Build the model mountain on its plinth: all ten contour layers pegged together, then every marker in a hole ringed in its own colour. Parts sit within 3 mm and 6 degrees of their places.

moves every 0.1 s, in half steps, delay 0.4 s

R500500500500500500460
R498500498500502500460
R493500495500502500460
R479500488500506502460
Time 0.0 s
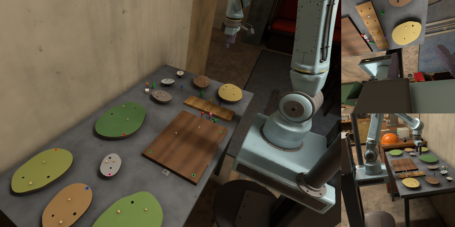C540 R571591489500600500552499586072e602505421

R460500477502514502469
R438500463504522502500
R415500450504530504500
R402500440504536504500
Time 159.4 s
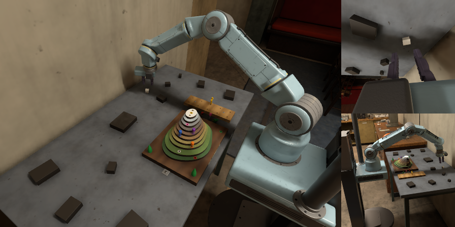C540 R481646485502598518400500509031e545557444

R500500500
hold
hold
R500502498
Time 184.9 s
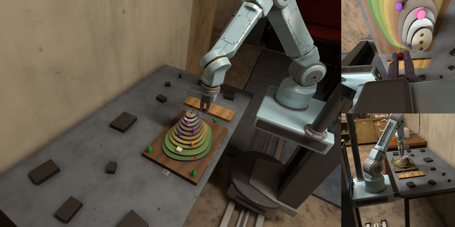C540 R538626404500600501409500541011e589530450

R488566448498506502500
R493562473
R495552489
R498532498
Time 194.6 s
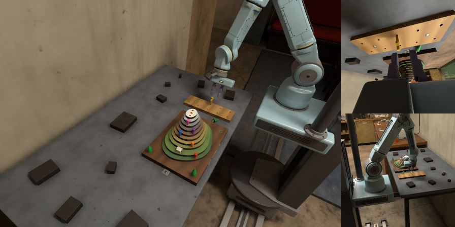C540 R558643462482594471585500447023e603520481

R494520499500502500500
R498524500
R500524500
R502518498
R502512498
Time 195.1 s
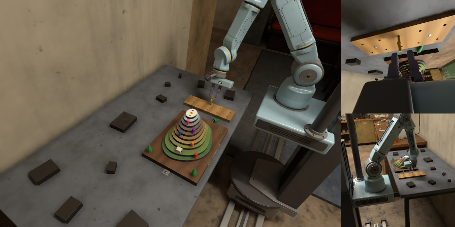C540 R557645462482594471584500446018e601521481

R502506498
hold
hold
R500500500500500500482
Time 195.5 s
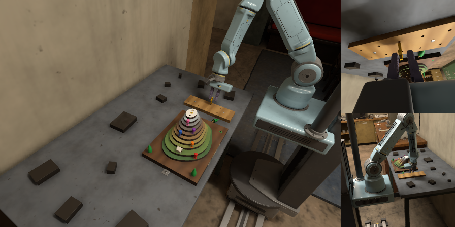C540 R557649462482594472584500446018e598525486

hold
hold
hold
hold
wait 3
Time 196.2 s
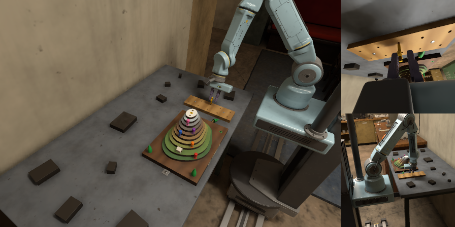C540 R557650462482594472584500446018e597526487

hold
hold
R500494502
R500484502
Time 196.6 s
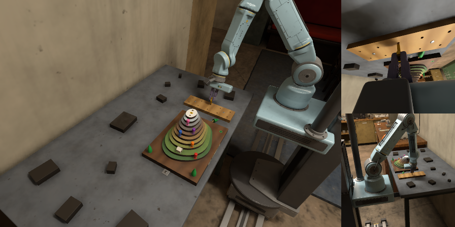C540 R558650461482594471584500446005e597526487

R500470500
R500462500
R500470500
R498484500
R498494500
hold
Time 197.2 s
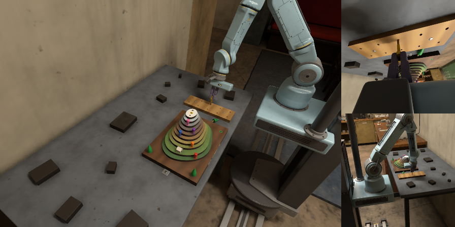C540 R557646462482594471584500446005e600523483

hold
hold
R498494496
R495484489
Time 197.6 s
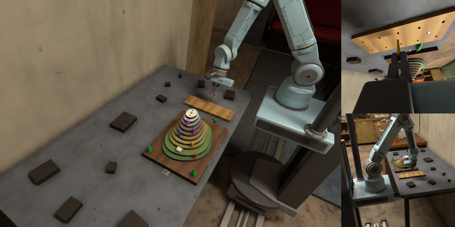C540 R557642462482594472584500446005e603520479

R485462474
R473440455
R459424433
R449418418500498500500
R442432409
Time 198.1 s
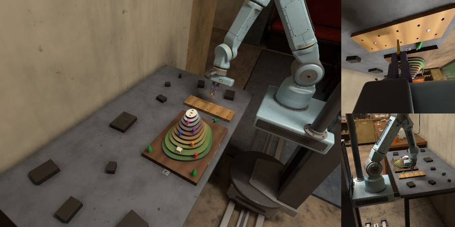C540 R557640461481594472584500446005e604519477

R439450402
R435474400500498500500
R439492402
R444500411
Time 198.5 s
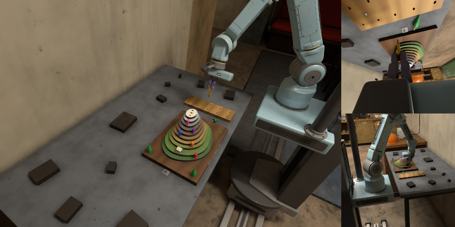C540 R548625447482594472584500446005e610513462

R453500422
R464502444
R478508465500498500500
R490510485
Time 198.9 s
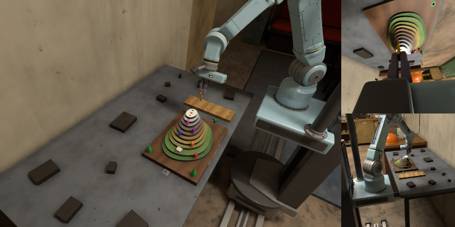C540 R534618425482594472585500447005e606517449

R496512496
R498508500
hold
hold
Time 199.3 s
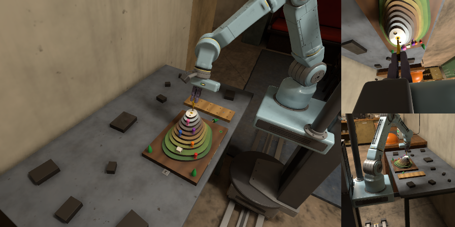C540 R526618412483594472585500448005e601522441

hold
hold
R502502500
R500502498502498502500
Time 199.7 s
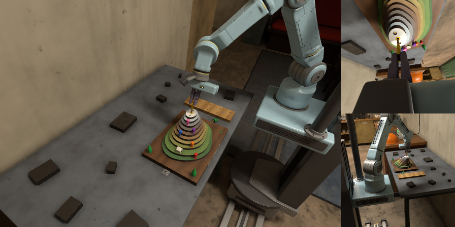C540 R526620412483594472585500448005e599523441

R500502498
R500504498
R500506500500498500500
R500508500
R500508500
R500510500
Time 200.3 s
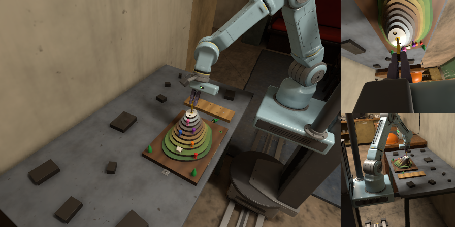C540 R526621411482594472586501449005e599523440

R500510500
R500510498
R500506498
R500504500
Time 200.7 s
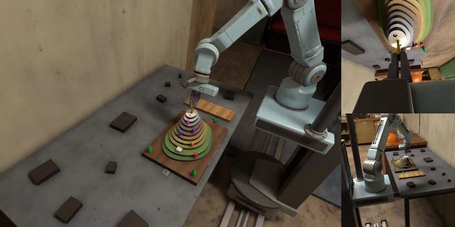C540 R526622411482594472586501449005e599523440

hold
hold
R498502500500500500510
R498500500500500500508
hold
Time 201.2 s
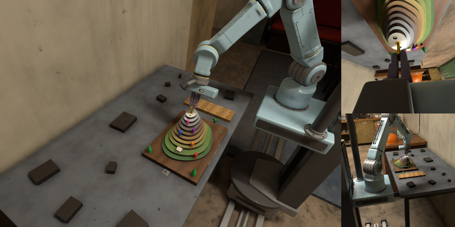C540 R526624411482594472586501449005e598524440

hold
hold
hold
hold
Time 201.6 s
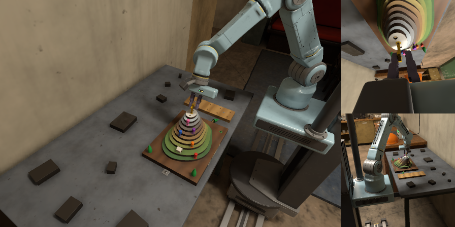C540 R526624411482594472586501449014e597524440

R498492502500500500516
R498480502
R500468502
R502462502502498500500
R506472503502490498500
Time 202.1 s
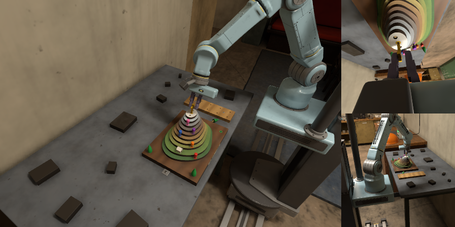C540 R526624411482594472586501449014e598524440

R509486505504480496500
R519498510511464495500
R527500513515450496500
R532500516519440496500
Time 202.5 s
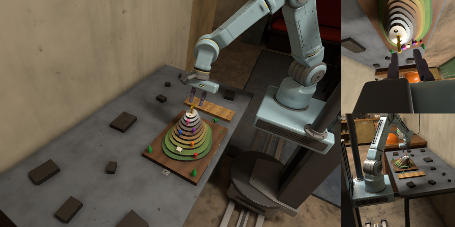C540 R526618412482594472587502450030e601522440

R534502520521434496500
R536502520520430498500
R534502522522430503500
R534500520521430506500
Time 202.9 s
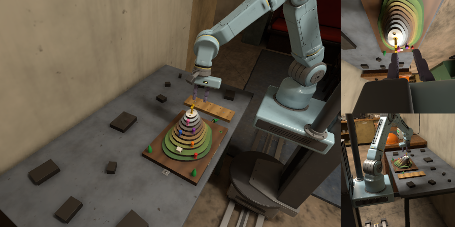C540 R530616413492597476597502474030e601521442

R534500518519430508500
R532500520519432510500
R530500520517432512500
R530502520515430514500
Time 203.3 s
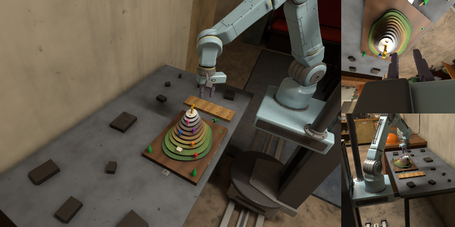C540 R537616418501599490597501526030e602520443

R530506520514432516500
R530516518512432517500
R529530513508432519500
R526552515504432521500
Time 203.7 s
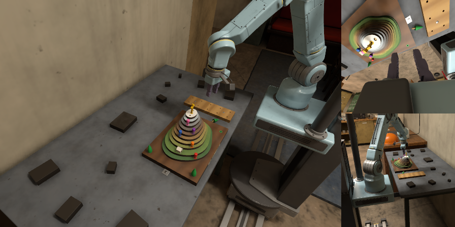C540 R544616422496600503570501571030e608516444

R526568515502434520500
R527572511500440518500
R525570507498446516500
R525570507496448514500
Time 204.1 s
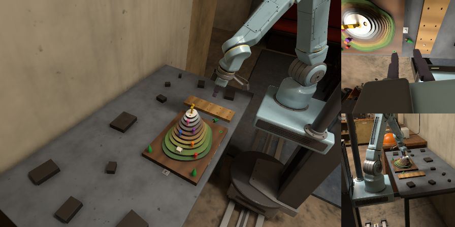C540 R550620426480598505524500597030e615512446

R525576507494448513500
R521572506494456513500e443550455
R512556503495470509500e447546472
R506538505497484506500e462536482
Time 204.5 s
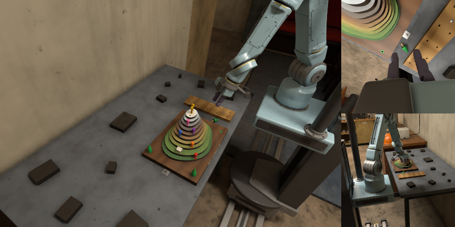C540 R556635428467594493477499597030e611515443

R504524500500492502500e479522490
R502510500e491510495
Re496504498
hold
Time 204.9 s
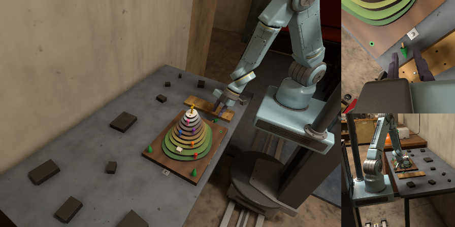C540 R561650430464590478447499585030e600524434

hold
hold
hold
R498502500
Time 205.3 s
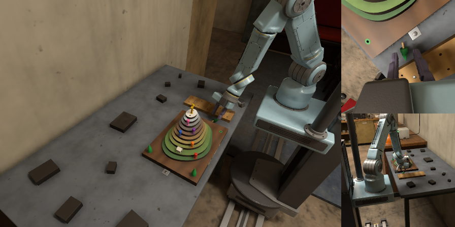C540 R561653430464590476444499583030e597527433

R498506500
R500512500498500502500
R500518500
R498524502500500500500
R498524502
R500518502
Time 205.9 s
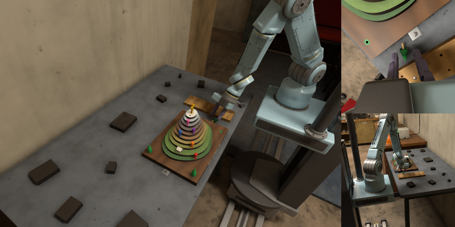C540 R561654430463590476444499583030e596528432

R500510500
R500504500
R500502500
hold
